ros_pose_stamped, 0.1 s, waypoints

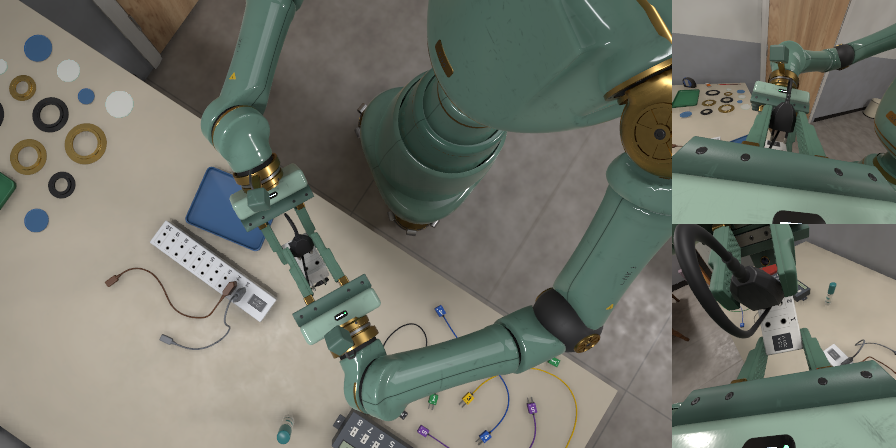R 475 201 249, -8 84 -53, 99 14 8, 44. L 464 211 329, 15 -98 -13, -99 -14 -8, 34. Camera 432 246 994, -3 -8 -100, -93 36 0
right_pose: {position: {x: 0.4753, y: 0.2010, z: 0.2492}, orientation: {x: -0.559, y: -0.673, z: -0.342, w: 0.343}}
right_gripper: {position: 0.0444}
left_pose: {position: {x: 0.4643, y: 0.2111, z: 0.3289}, orientation: {x: 0.548, y: -0.514, z: 0.517, w: 0.410}}
left_gripper: {position: 0.0338}

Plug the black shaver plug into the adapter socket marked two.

right_pose: {position: {x: 0.4752, y: 0.2010, z: 0.2493}, orientation: {x: -0.559, y: -0.673, z: -0.342, w: 0.343}}
right_gripper: {position: 0.0345}
left_pose: {position: {x: 0.5090, y: 0.2177, z: 0.3341}, orientation: {x: 0.548, y: -0.514, z: 0.517, w: 0.410}}
left_gripper: {position: 0.0239}
